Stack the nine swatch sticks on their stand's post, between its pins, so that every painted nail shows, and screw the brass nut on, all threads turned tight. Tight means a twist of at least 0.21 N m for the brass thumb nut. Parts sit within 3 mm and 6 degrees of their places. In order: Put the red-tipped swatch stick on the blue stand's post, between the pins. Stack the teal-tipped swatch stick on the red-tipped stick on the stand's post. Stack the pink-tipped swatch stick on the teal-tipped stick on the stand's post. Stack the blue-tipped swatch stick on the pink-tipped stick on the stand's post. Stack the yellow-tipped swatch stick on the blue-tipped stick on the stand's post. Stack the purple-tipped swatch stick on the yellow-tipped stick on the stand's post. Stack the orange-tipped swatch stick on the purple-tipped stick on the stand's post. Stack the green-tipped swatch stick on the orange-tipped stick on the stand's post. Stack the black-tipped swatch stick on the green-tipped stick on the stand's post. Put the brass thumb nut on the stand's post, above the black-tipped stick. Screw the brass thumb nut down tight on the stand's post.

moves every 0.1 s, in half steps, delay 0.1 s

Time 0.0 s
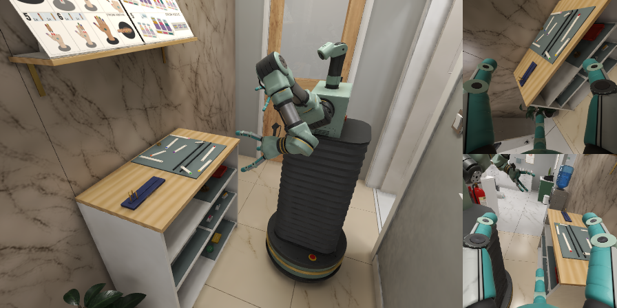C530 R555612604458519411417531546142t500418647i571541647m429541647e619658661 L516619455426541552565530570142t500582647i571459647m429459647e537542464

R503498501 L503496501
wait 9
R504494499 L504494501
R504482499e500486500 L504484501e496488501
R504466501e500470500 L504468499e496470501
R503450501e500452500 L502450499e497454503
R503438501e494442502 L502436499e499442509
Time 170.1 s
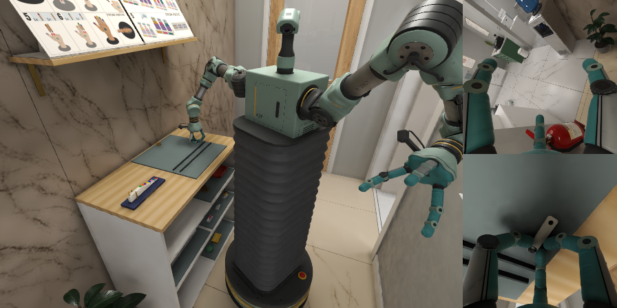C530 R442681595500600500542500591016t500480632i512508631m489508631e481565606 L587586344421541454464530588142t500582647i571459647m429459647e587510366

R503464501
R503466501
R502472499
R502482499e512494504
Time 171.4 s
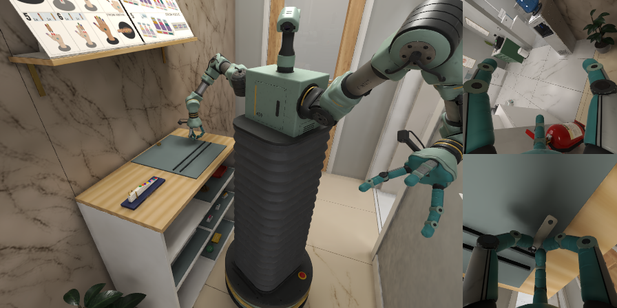C530 R441674594499600501541499591015t500480633i511508631m489508631e485561608 L587586344421541454464530588142t500582647i571459647m429459647e588510366

R473480425510476511500
R460478389513462512500
R451476364512454515500e436516474
R444474350510448516500e427528469
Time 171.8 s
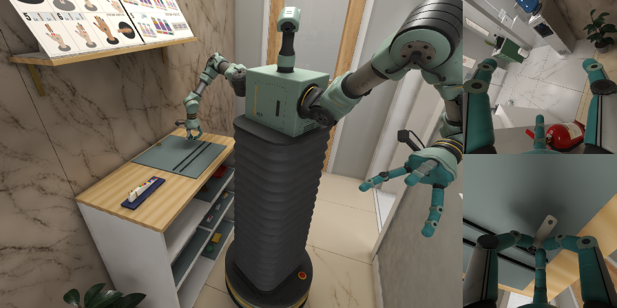C530 R436671581493600506527496596015t500480633i511508631m489508631e478561605 L588586344421541454464530588142t500582647i571459647m429459647e588510366

R443476346507448514500e421536463
R442476344505446515500
R442478344505446513500
R442480344502446512500
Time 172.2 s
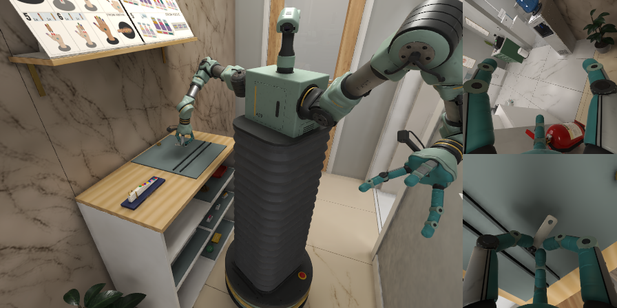C530 R426667555482598507496492600015t500480633i511508631m489508631e463568598 L587586344421541454464530588142t500582647i571459647m429459647e588510366

R442482344500446511500
R442484344499446509500
R442486344498446507500
R442488344499446503500
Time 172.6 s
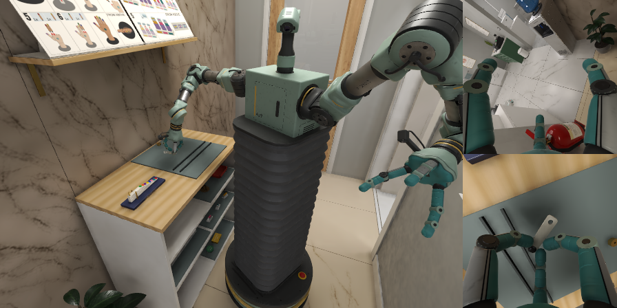C530 R414665524475597499461491592015t500480633i511508631m489508631e448575584 L587586344421541454464530588142t500582647i571459647m429459647e588510366

R441490347499446496500
R441490347500446487500e418520379
R438492346502446482500
R438492344503446478500
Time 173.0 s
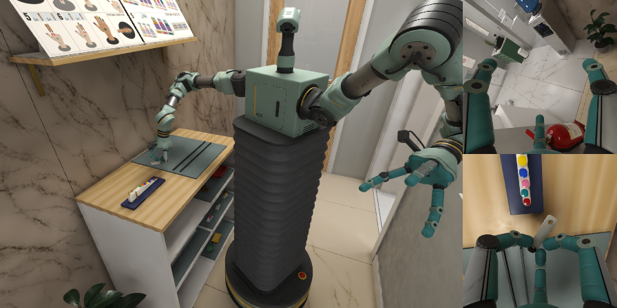C530 R404664497482598492434494575015t500480633i511508631m489508631e434579565 L587586344421541454464530588142t500582647i571459647m429459647e588510366

R438494346506446475500
R443494353506448475500
R447496364506452475500
R456498390505460479500
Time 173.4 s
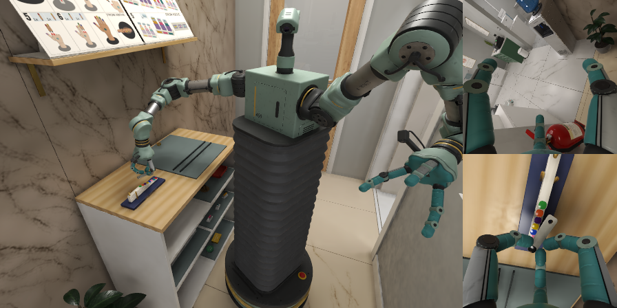C530 R395664474498600492416502554015t500480633i511508631m489508631e424581535 L587586344421541454464530588142t500582647i571459647m429459647e588510366

R469500420504470482500
R481502454504482488500
R493506479
R499506496
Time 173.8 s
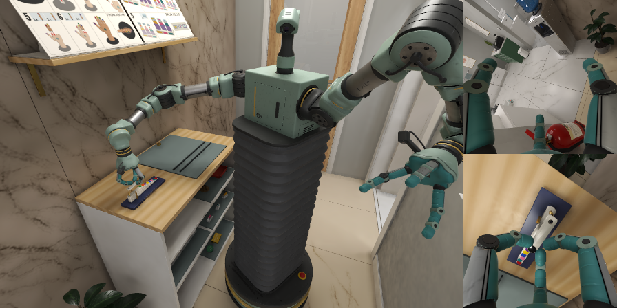C530 R390664461510599496409510539015t500480633i511508631m489508631e424582517 L588587343421541454464530588142t500582647i571459647m429459647e588510366

R501506504
hold
hold
R501498502500500500500
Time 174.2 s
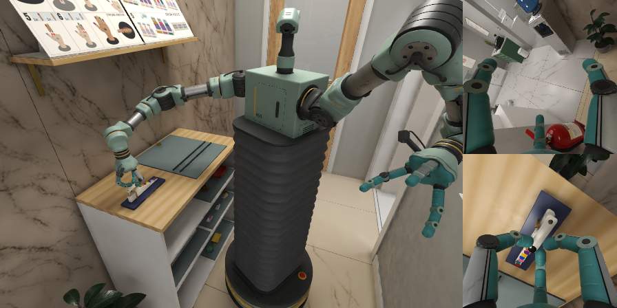C530 R390665460510599496408510539015t500480633i511508631m489508631e424583517 L588586344421541454464530588142t500582647i571459647m429459647e588510366

hold
hold
hold
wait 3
R501496504
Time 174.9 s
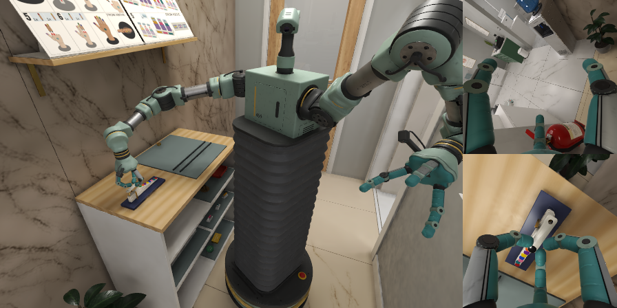C530 R389665461510599496408511539015t500480633i511508631m489508631e424583517 L588586344421541454464530588142t500582647i571459647m429459647e588510366

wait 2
R501502504498500501500
R502506506496498499500
R502510506
R501508504
R501508504
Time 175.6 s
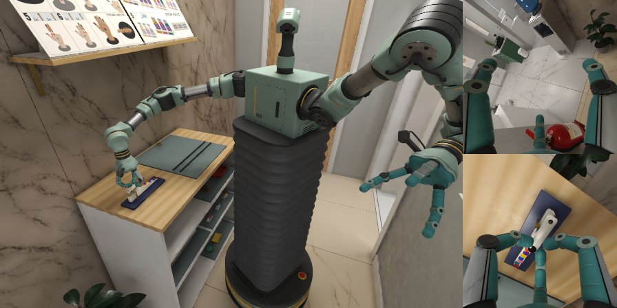C530 R390666461510599495408511538015t500480633i511508631m489508631e424584518 L588586344421541454464530588142t500582647i571459647m429459647e588510366

R503506501
hold
hold
hold
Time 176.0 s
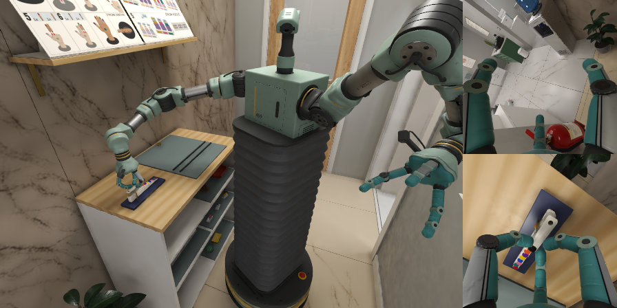C530 R390668461510599494408512538015t500480633i511508631m489508631e424585517 L588587344421541454464530588142t500582647i571459647m429459647e588510366

R503492501504500501500
R502486499508500499500
R501486497
R502492499
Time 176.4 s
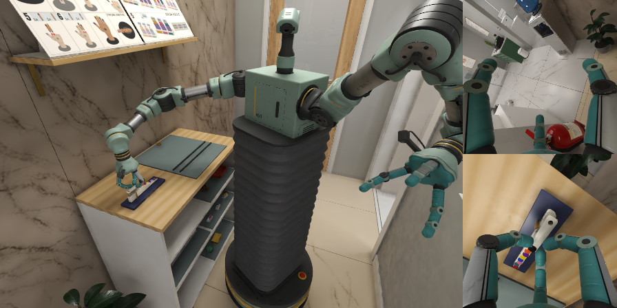C530 R390666460510599498408511538015t500480633i511508631m489508631e424584515 L588586344421541454464530588142t500582647i571459647m429459647e588510366

R503500501502502499500
R503504503
R503506503
R501506504
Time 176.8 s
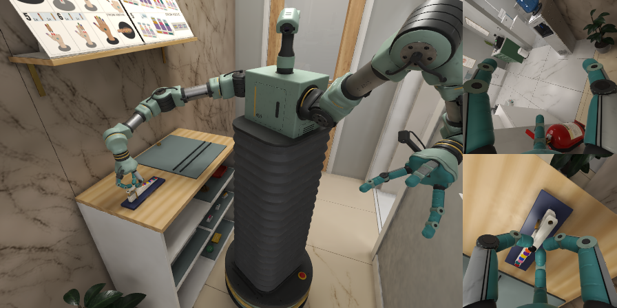C530 R390667460511599499408510539015t500480633i511508631m489508631e424584514 L588587344421541454464530588142t500582647i571459647m429459647e588510366

R501504502
hold
hold
hold
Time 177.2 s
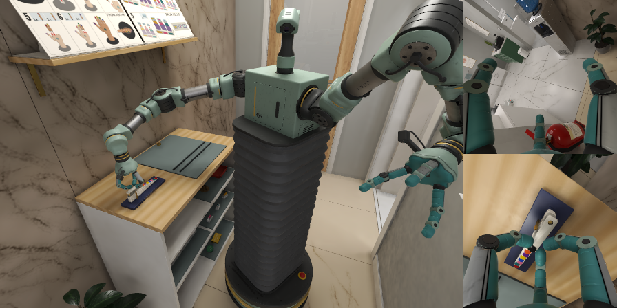C530 R390668460511599499409511539015t500480633i511508631m489508631e424585514 L588587343421541454464530588142t500582647i571459647m429459647e588510366

R503500501502498499500
R503504501506498498500
R503508501
R501510504
R501508504
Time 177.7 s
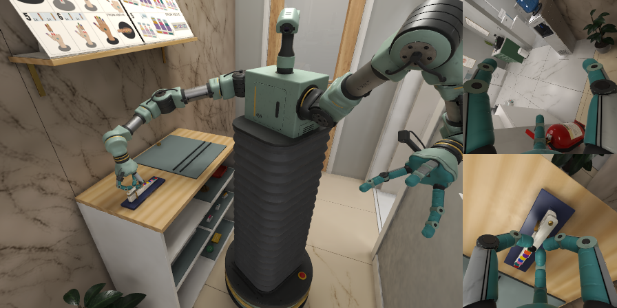C530 R390669460512599501408510538015t500480633i511508630m489508631e425586511 L588586344421541454464530588142t500582647i571459647m429459647e588510366

R501506504
hold
hold
hold
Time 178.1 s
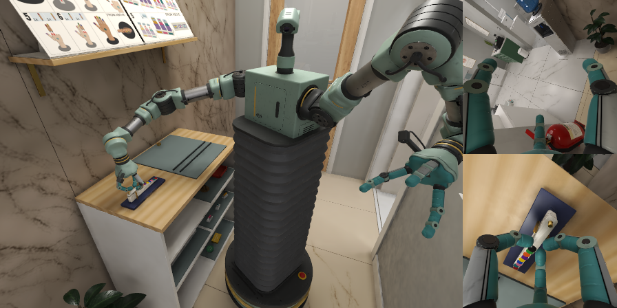C530 R390670460512599501408510538015t500480633i511508630m489508631e425586511 L588586344421541454464530588142t500582647i571459647m429459647e588510366

hold
Rt500502499i500499500m500499499
Rt500501500i500500501m501500500
Rt500498500i501501500m499501500
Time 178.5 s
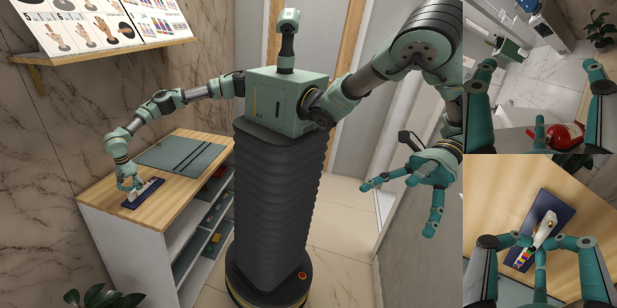C530 R390670460512599501408510538015t500480633i511508630m489508631e425586511 L588587343421541454464530588142t500582647i571459647m429459647e588510366

Rt500497499i503502500m497502500
Rt500495499i504503500m495502500
R503500501t500496500i507504502m493504501
Rt500499500i509504503m493503501
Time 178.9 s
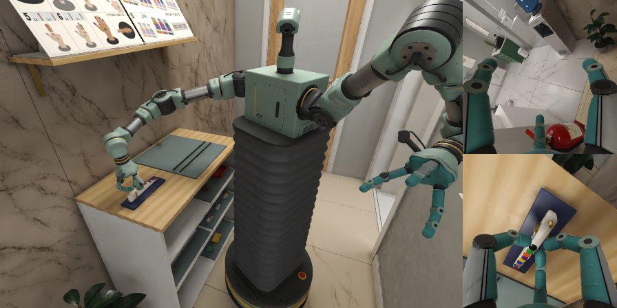C530 R390671460512599501408510538023t500476632i513509629m485510631e425586511 L588587344421541454464530588142t500582647i571459647m429459647e588510366

Ri510504504m495502501
Rt500501500i510504504
Ri509503505
R501496504i508503505m499500501
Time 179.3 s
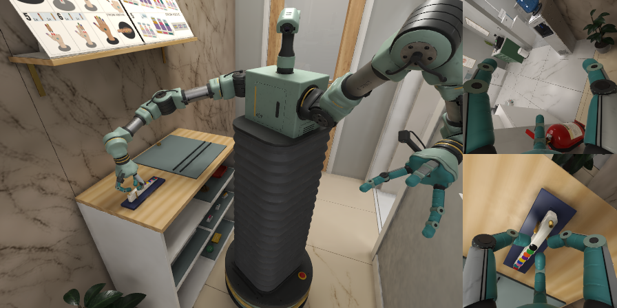C530 R390671460512599501408510538033t500476632i523513633m481512632e425586511 L588587344421541454464530588142t500582647i571459647m429459647e588510366

R500488506499500503500i502501502
R502476523496502508500t500495500i502502499m494503500
R500470549495508517500i500501498m495503500
R501470585492514524500
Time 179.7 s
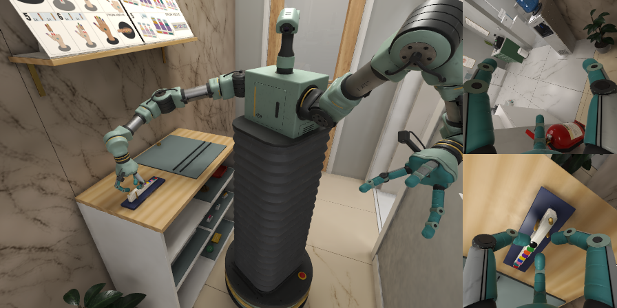C530 R389667465506600499409506541040t500472632i525514633m476514632e424584518 L587587343421541454464530588142t500582647i571459647m429459647e588510366

R500476619492518531500
R500482647491522535500
R498486660494526536500
R498490666496528536500
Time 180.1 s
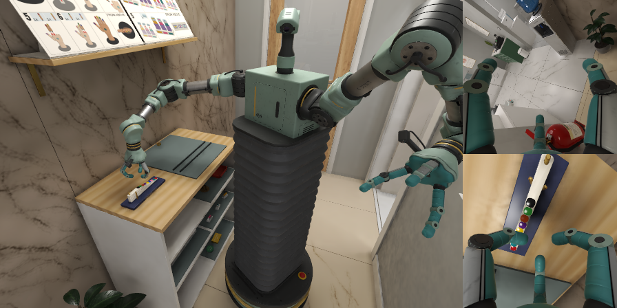C530 R388665489485599496416489552042t500471632i525514632m475515633e427579546 L588586344421541454464530588142t500582647i571459647m429459647e588510366

R498494666499528532500
R496496667502526525500
R496500667504526518500
R494504668506526511500
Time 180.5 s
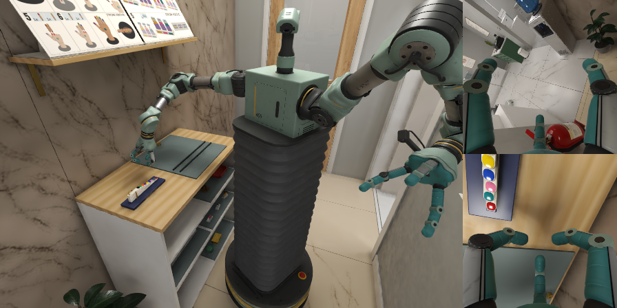C530 R387664514471596499426478563042t500471632i525514632m475515633e437577569 L588586344421541454464530588142t500582647i571459647m429459647e588510366

R494506668505528507500
R494510668504528501500
R493512668502528493500
R492514667499526485500
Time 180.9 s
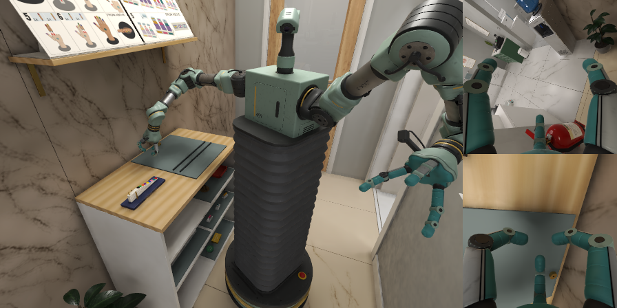C530 R386666543470595507438475574042t500471632i525514632m475515633e446575583 L587586344421541454464530588142t500582647i571459647m429459647e588510366

R490514667497526480500
R491516665494526477500
R493518658491526474500
R494518636489522474500
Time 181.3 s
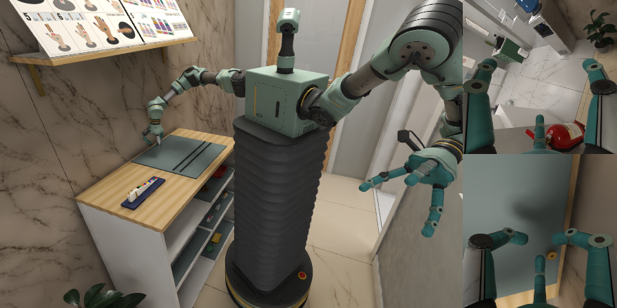C530 R384670572484599507447486584042t500471632i525514632m475515633e450574586 L587586344421541454464530588142t500582647i571459647m429459647e588510366

R495520604488516479500
R496520565490510484500
R498520535
R497514516499502496500
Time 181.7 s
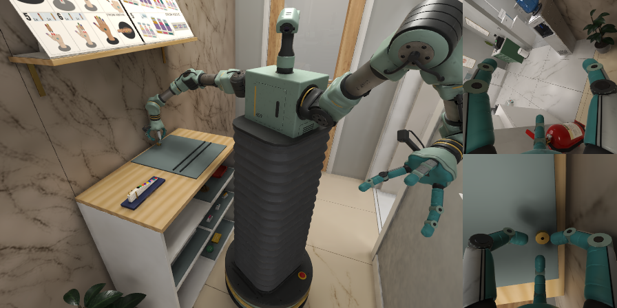C530 R384674585495600502452496588040t500471632i524511632m475515633e447578582 L588587343421541454464530588142t500582647i571459647m429459647e588510366

R496512512i501504501
Ri501505501
Ri502506501
Ri502507501
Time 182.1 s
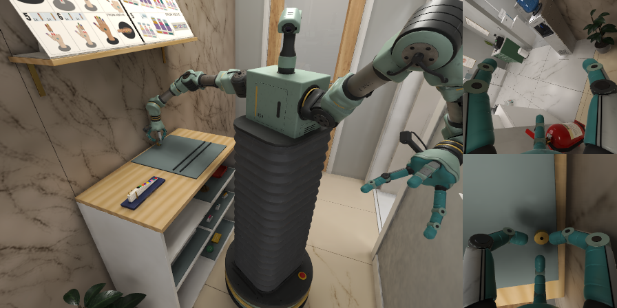C530 R384675585494600502452495588040t500471632i524511632m475515633e446579582 L588587343421541454464530588142t500582647i571459647m429459647e588510366

Ri502508501
hold
Ri503508500
R493510509497504492500i504508500
R489520510498504488500i504509500
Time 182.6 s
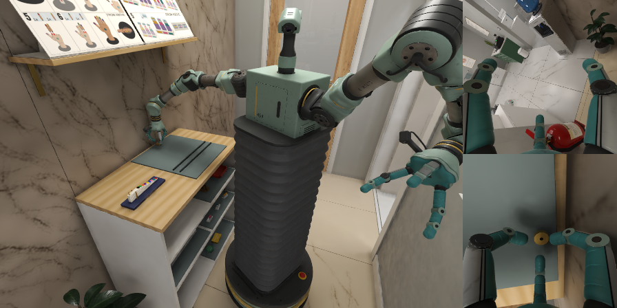C530 R384675585494600502452495587040t500471632i523512632m475515633e446579582 L588587343421541454464529588142t500582647i571459647m429459647e587510366

R485532512
R485540512498504488500i505510501
R485540512
R487534511i506511501
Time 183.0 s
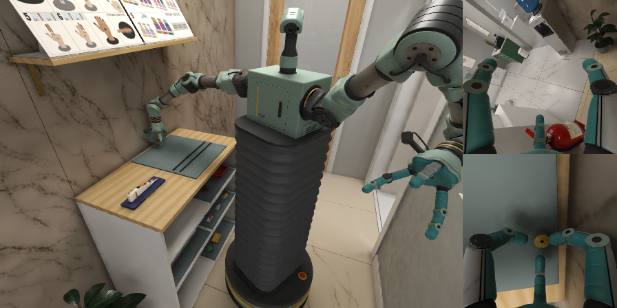C530 R384679585494600502451495587040t500471632i523512632m475515633e444583578 L589587343421541454464529588142t500582647i571459647m429459647e587510366

R487526511t500506500i497501501m504497500
Ri496499500
Ri495499500m504497500
R495508508t500503500m504498500
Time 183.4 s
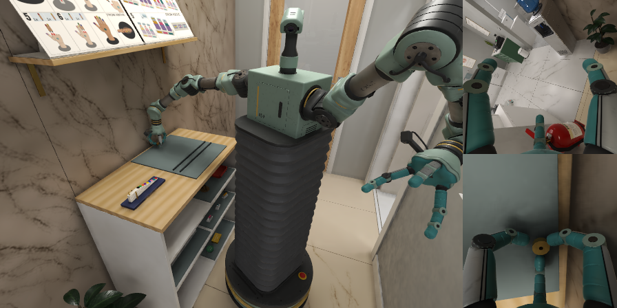C530 R382682586494600502451495587027t500477632i516504631m479512633e443585576 L588587344421541454464530588142t500582647i571459647m429459647e587510366

Rt500503500i502506502m504498500
Rt500503500m500501500
Rt500499500i501506502m501500499
Rt500501499i497504500m504498498
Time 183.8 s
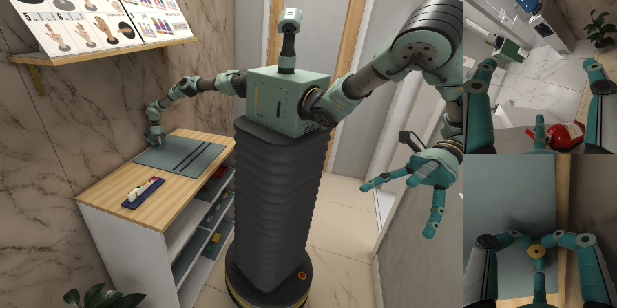C530 R382682586495600502452496587024t500479633i514503631m479512633e442586576 L588587343421541454464530588142t500582647i571459647m429459647e587510366

Rt500503497i494502498m507496496
Rt500505497i493501497m508495495
R500498506i494502498
R502494506
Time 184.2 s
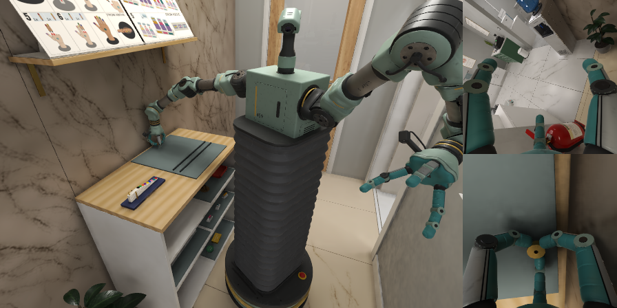C530 R382682586497600501452497588021t500479631i512501630m480511632e442586575 L588587343421541454464530588142t500582647i571459647m429459647e587510366

R502484506m508496496
R502472506
R499462504e499474504
R499458504
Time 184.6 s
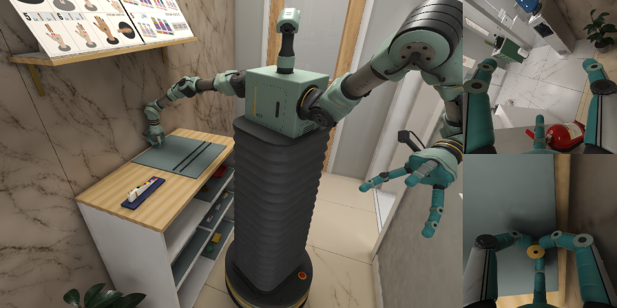C530 R382680587499600501452498588021t500479632i511501630m480511632e442584576 L587586344421541454464530588142t500582647i571459647m429459647e588510366

R499462503
R498472501
R498482501
hold
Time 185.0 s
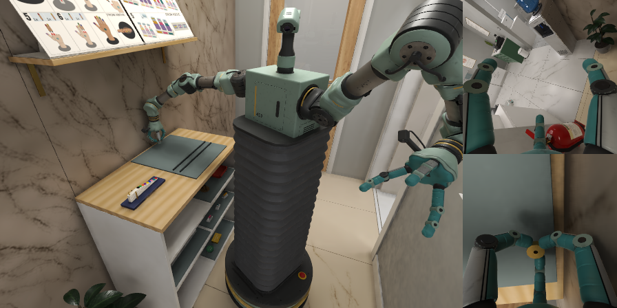C530 R382675587499600501453498588021t500479632i511501630m480511632e443581577 L588586344421541454464530588142t500582647i571459647m429459647e588510366

hold
hold
R499494498501500504500
R499492490503498508500
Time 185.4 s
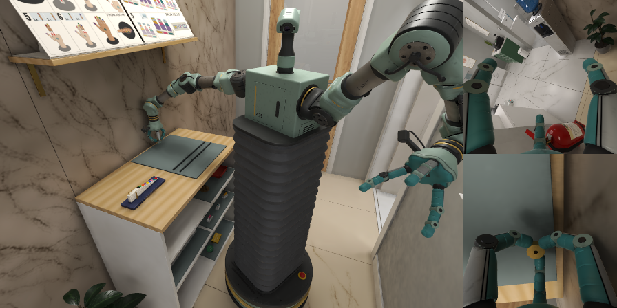C530 R382675587499600502452498588021t500479632i511501630m480511632e443581578 L587586344421541454464530588142t500582647i571459647m429459647e588510366

R500486460507490512500
R503480427508480516500
R507476385510470522500t500502500i496501498m507495497
R509472359509462526500t500501500i497501498m505496497
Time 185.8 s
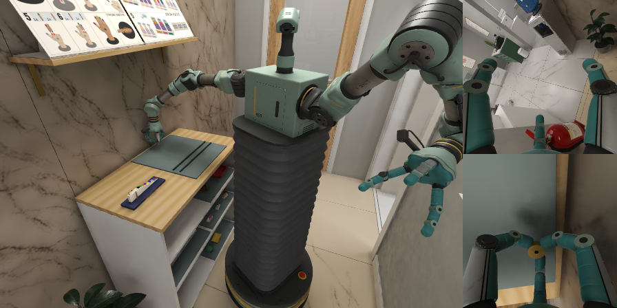C530 R382673577490599506445490583021t500480631i512503631m480512633e446576583 L587586344421541454464530588142t500582647i571459647m429459647e588510366

R511470341510458528500
R511470335508456529500i496501498m506496496
R511472335507456525500
R509474335506456521500i497501499
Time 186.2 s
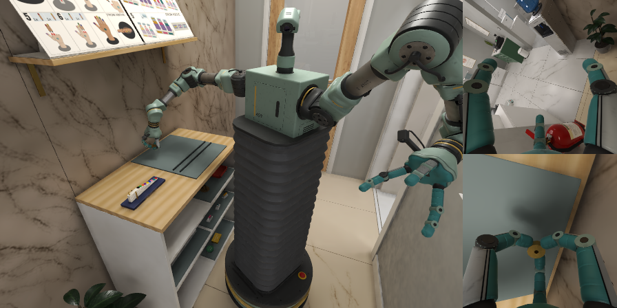C530 R383669549472596506429475565021t500479632i512503630m480511632e446575583 L587586344421541454464530588142t500582647i571459647m429459647e588510366

R508478338504456516500
R506480340503458509500m506497497
R506482340501458504500e444506420
R508482338502456499500
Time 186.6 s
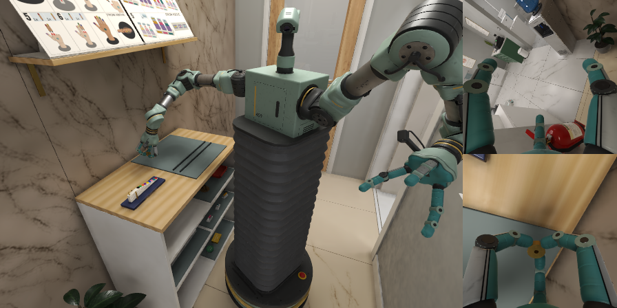C530 R384666521465594500416468545021t500479632i512503630m481512632e439577573 L587586344421541454464530588142t500582647i571459647m429459647e588510366

R508484338502456495500
R508488340503456490500i497500499
R506490339505456485500
R504492339508456480500
